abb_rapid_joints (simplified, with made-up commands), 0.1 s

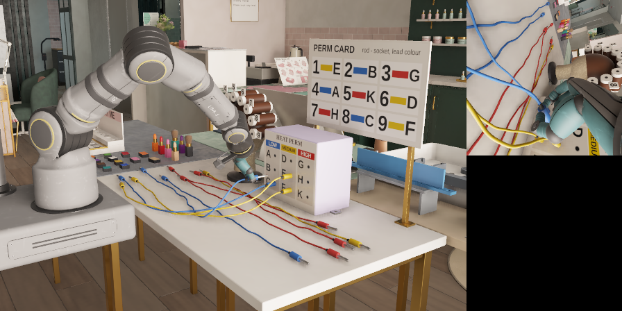R joints -120 -49 -124 110 5 14 -111, 543 -12 89, 45 -15 -88, 30 95 0, 4, tips 14 27 90, 15 48 91, 5 38 53. Torso joints 579. Base. Camera -204 -1055 486, 53 81 -25, 83 -55 0
MoveAbsJ [-120.4,-49.2,-124.2,109.6,4.7,13.8,-110.6], v10, fine, tool0;
g_MoveTo 3.7;
Set_thumb [14.4,26.6,90.1];
Set_index [15.3,48.3,91.4];
Set_middle [5.5,37.5,52.6];
Set_torso [578.7];
Set_base [0.0,0.0,0.0];

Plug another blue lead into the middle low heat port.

MoveAbsJ [-130.0,-55.3,-127.0,96.8,3.2,24.7,-115.7], v600, fine, tool0;
g_MoveTo 0.0;
Set_thumb [15.4,34.6,87.1];
Set_index [17.3,40.3,87.4];
Set_middle [5.5,37.3,52.6];
